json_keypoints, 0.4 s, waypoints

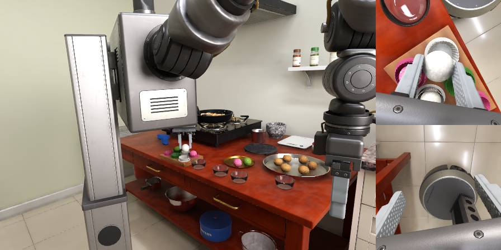R 280 -461 224, 1 1 -100, -82 -57 -1, 92. L 279 344 91, -8 -19 -98, -92 39 0, 39. Base. Camera -104 -727 451, 34 91 -21, 93 -36 -4
{"right": {"points": [279.1, -461.8, 344.5, 326.2, -429.2, 225.0, 233.9, -493.0, 223.9]}, "left": {"points": [288.6, 366.1, 209.0, 252.5, 355.0, 91.4, 306.5, 332.2, 91.6]}, "base": [0.0, 0.0, 0.000]}

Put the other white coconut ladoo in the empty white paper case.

{"right": {"points": [279.9, -462.5, 343.9, 326.9, -429.9, 224.4, 234.6, -493.6, 223.4]}, "left": {"points": [280.5, 370.7, 205.5, 244.9, 358.5, 88.0, 297.8, 336.2, 88.3]}, "base": [-0.1, 0.0, 0.000]}
